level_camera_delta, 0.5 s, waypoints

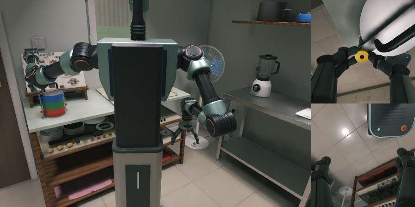R 190 671 1064, 0 100 0, -100 0 -6, 126, tips 0 -75 146, 12 74 147, -12 74 147. L -745 469 1313, 0 100 0, 98 0 19, 17, tips 0 17 144, 12 -17 145, -12 -17 146. Base. Camera 1465, 1 38 93, 100 -3 0

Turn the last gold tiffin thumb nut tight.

R500500500i500500500m500500500 L499499498500627500485t500485494i500511497m500512496 B500500500
